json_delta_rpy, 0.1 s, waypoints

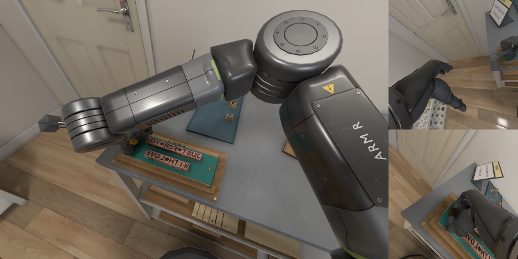R 492 85 27, 0 0 -100, 97 -25 0, 13, tips 19 28 106, 17 66 108, 7 45 70, -10 42 62, -21 41 57. L 386 334 276, 0 0 -100, -100 0 0, 96, tips 15 12 123, 21 -106 124, 4 -106 125, -13 -107 122, -28 -104 102. Base. Head -12 35. Camera 199 -15 405, 64 -17 -75, -20 -98 5

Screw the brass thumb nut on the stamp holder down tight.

{"right": {"position": {"x": 0.0, "y": -0.7, "z": -0.1}, "grip": 0.11, "thumb": {"thumb_x": -14.2, "thumb_y": 1.1, "thumb_z": 0.3}, "index": {"index_x": 13.6, "index_y": -2.5, "index_z": 0.4}, "middle": {"middle_x": 0.0, "middle_y": 0.0, "middle_z": -0.7}, "ring": {"ring_x": 0.0, "ring_y": -0.1, "ring_z": -0.1}, "little": {"little_x": 0.4, "little_y": 0.0, "little_z": 0.2}}, "left": {"position": {"x": 0.0, "y": -0.5, "z": 0.2}, "rotation": {"roll": 0.1, "pitch": -0.1, "yaw": 0.0}}, "base": {"forward": 0.6, "left": 0.3, "turn_left": 0.0}, "head": {"pan": 0.1, "tilt": -0.1}}
